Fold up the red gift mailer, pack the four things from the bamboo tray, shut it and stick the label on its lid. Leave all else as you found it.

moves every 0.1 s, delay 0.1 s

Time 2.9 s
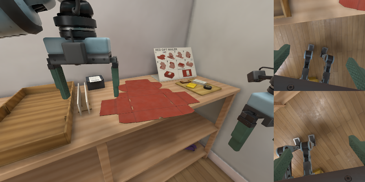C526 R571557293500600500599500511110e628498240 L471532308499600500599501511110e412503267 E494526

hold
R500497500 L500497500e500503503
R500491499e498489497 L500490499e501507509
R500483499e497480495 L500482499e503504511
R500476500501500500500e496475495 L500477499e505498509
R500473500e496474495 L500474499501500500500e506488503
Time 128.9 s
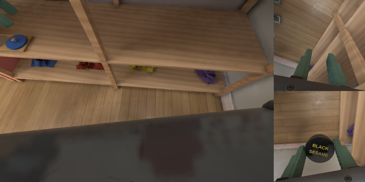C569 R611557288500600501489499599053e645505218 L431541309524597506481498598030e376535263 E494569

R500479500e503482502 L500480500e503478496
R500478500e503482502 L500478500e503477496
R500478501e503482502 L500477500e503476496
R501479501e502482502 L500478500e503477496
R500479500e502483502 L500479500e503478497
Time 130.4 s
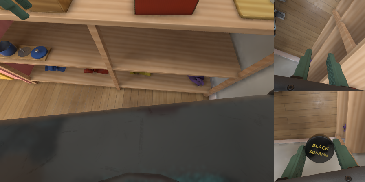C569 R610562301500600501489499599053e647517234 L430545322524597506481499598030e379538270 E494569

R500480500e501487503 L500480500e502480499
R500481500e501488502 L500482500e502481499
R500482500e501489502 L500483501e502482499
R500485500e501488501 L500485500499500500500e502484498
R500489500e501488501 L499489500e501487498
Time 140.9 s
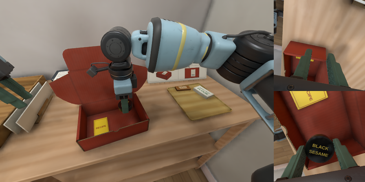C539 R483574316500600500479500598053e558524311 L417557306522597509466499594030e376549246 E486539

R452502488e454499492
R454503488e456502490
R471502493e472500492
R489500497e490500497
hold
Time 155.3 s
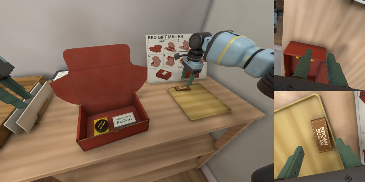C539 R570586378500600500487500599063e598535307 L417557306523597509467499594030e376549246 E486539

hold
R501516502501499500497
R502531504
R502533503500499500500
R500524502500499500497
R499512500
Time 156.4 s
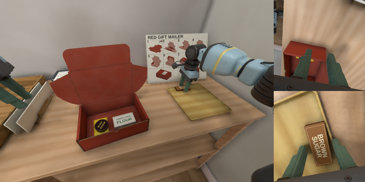C539 R570599379500600500485500599051e598542307 L417557306523597509467499594030e376549246 E486539

hold
R500500500500500500497
hold
R500500500500500500497
hold
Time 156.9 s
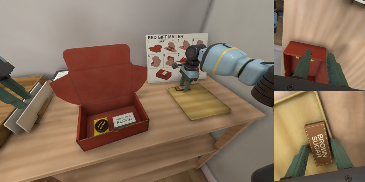C539 R570599379500600500485500599045e598542307 L417557306523597509466499594030e376549246 E486539

R500500500500500500497
hold
R500500500500500500497
hold
R500500500500500500497
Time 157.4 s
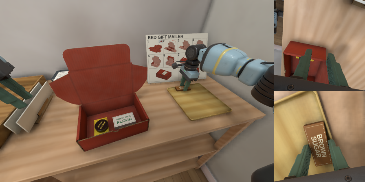C539 R570599379500600500485500599035e598542307 L417557306523597509467499594030e376549246 E486539

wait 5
R501500499
hold
hold
hold
Le499496499
Le494488492
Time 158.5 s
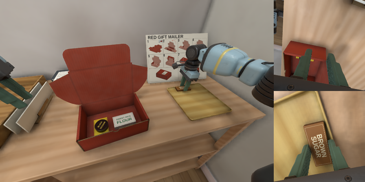C539 R571599379500600500485500599035e598542307 L417557306523597509467499594030e375548245 E486539

Le492481489
Le494480491
Le495480491
Le495480490
Le496481491
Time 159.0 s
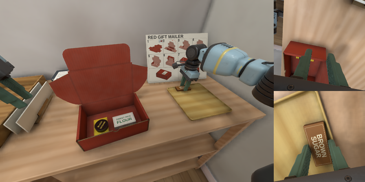C539 R571599379500600500485500599035e598542307 L416557306522597508467500594030e372538240 E486539

Re500500500 Le497481491
Le498480491
Le499481492
Le500479492
Le501480493
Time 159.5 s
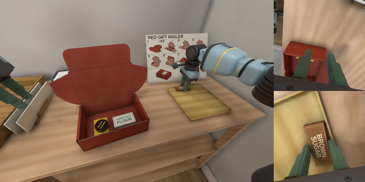C539 R570599379500600500485500599035e598542307 L417557306523597508467500594030e371527236 E486539

Le501483493
Le501485493
hold
hold
hold
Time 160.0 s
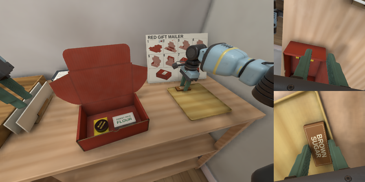C539 R571599379500600500485500599035e598542307 L416557305523597509467499594030e372521233 E486539

R496476497
R490455492e503478497
R479456480500499500500e509477494
R469474466500497500500e514485492
R464484459500497500500e515492492
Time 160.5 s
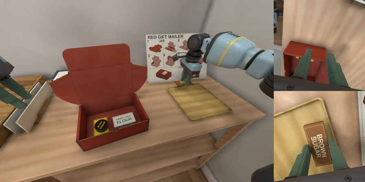C539 R564585373500600500484500599035e602534304 L417557305523597508467500594030e372521233 E486539

R461488456500497500500e510493494
R459489454499497500500e505493496
R459489453499497500500e500494499
R459488454500496500500e497492500
R458489454500496500500e491491503
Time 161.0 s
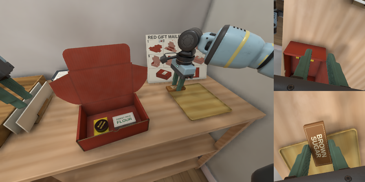C539 R543578349500600501478499598035e605530302 L417557305523597508467500594030e372521233 E486539

R457490456499497500500e485492506
R455491459499497501500e479490508
R450495467499497501500
R444499476499497500500
R440503483499496500500
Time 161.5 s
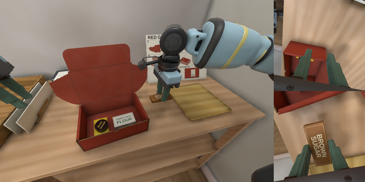C539 R519574328500600500472500596035e590526308 L417557306523597508467500594030e372521233 E486539

R439504486500496500500e446497512
R440504486500497501500e446494507
R444503486500497501500
R465502491
R487501497
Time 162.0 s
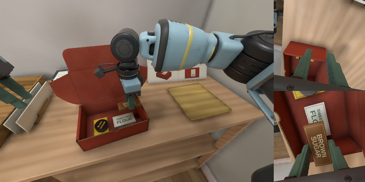C539 R490575320500600500466500594035e567524311 L417557305523597508467500594030e372521233 E486539

R500500501
hold
hold
hold
R500513501 L499500519501500497500
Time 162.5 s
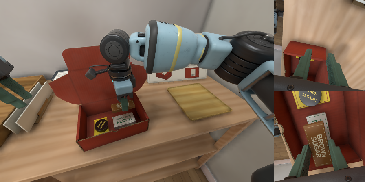C539 R487576319500600500466500594035e564524311 L417556305523597508467500594030e372521233 E486539

R500526501 L498500539502500495500
R501533501 L498501548502500494500
R500530501 L499501545502499493500e518502528
R500523499 L506500536503499490500e514505521
R500515499 L515499527505500487500e508508513
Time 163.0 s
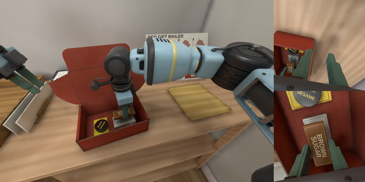C539 R487588319500600500466500594035e564531312 L416557323531594511466501594030e378523245 E486539

R500512500 L522500517506500485500
R500511501500500500540 L525500511506500485500
R500508500 L517500505504500490500
L506499502
L501499500
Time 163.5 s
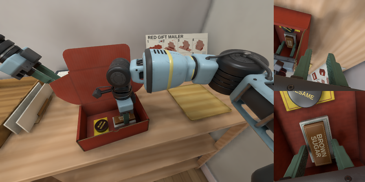C539 R487595320500600500466500594053e564534313 L425557332552583519467500594030e380528249 E486539

hold
hold
hold
hold
R499509500
R498518500e496507501 L500500499500500499530
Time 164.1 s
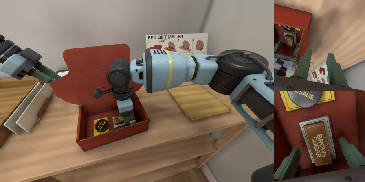C539 R487596320500600500466500594075e564535313 L426557332553583519466500594030e380528249 E486539

R497522499e495509501 L503500495
R497519499e495509501 L506500489500500499500
R498511499e498504500 L510499485501500497500
Re499503500 L513501483501500495500
R499509499 L517500486502500493500
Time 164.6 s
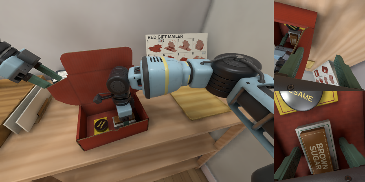C539 R486602320500600500466500594075e563537314 L430557327556580520466500594059e376530244 E486539

L520502488503500491500
L522500493504500488500
L524500497505500485500
L528500503506500480500
L531500509507500477500
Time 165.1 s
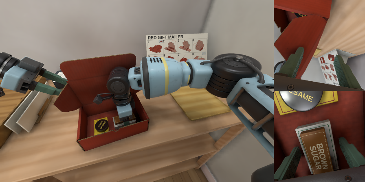C539 R486602320500600500466500594075e563537314 L441557323573563526466500594059e372538240 E486539

L532499513507500480500
L531500515505499485462e506517511
L519502511503499492500e505507508
R499505499 L507504505
R499486499
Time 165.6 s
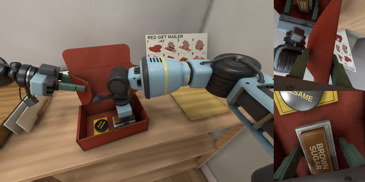C539 R486602320500600500466500594075e562537313 L453557328585543531466500594025e373545243 E486539

R499463499
R500446500
R503445500500500500460e503471495
R513454503500500501460
R525463507499500503460
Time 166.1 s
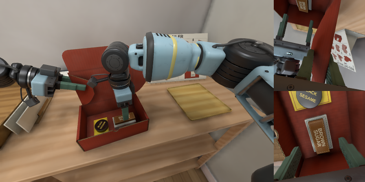C539 R488578320499600500466499594060e566525312 L453557328585543531466500594022e373545243 E486539

R538471510498500504460
R545477513498500504460
R546480516498500505470e546498491
R543480520498500505500e542498489
R537481528498500505500e530500491
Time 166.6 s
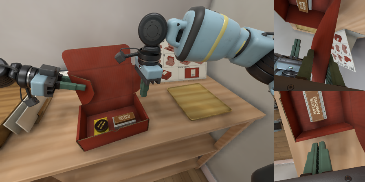C539 R508566326491600497466500594000e584524309 L453557328585543531466500594022e373545242 E486539

R531482536498500505500
R523484542498500504500
R514487544499500504500 L500500501
R498494545499500503500 L499500503
R482499543499500504500e463499510 L498500505500500500490
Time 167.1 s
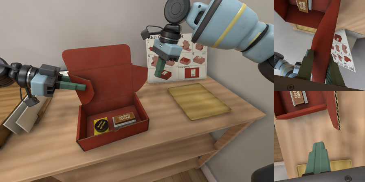C539 R520557350482598494466500594000e588524308 L453557328585543531466500594022e373545243 E486539

R466501526496500511500e467503509 L498501504500500500490
R460501503494500518500 L499501502500500500492
R475501482496500515500 L500501500500500500494
R495500471498500508500 L500501500500499500495
R500500465498500506500 L501501498501499501500
